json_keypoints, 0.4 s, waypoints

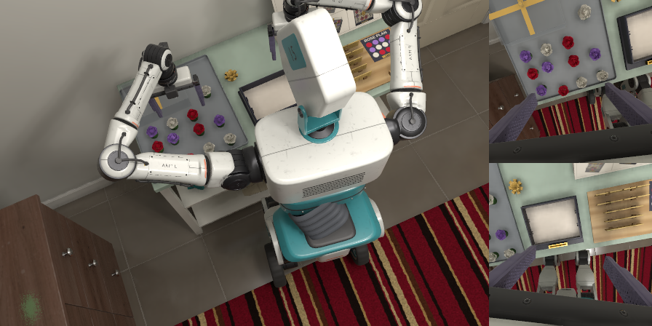R 395 -37 316, 0 0 -100, -17 -98 0, 127. L 344 356 270, 0 0 -100, 0 -100 0, 128. Base. Camera -426 208 1461, 40 0 -92, -24 -96 -11
{"right": {"points": [395.4, -36.7, 435.7, 408.2, 35.6, 315.6, 382.5, -109.2, 315.8]}, "left": {"points": [343.7, 356.5, 389.6, 343.8, 282.5, 269.7, 343.6, 430.5, 269.6]}, "base": [0.0, 0.0, 0.000]}

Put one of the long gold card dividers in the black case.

{"right": {"points": [436.8, -88.4, 428.8, 452.2, -58.4, 308.8, 420.6, -118.3, 308.9]}, "left": {"points": [343.7, 356.4, 389.8, 343.9, 282.4, 269.8, 343.7, 430.4, 269.8]}}
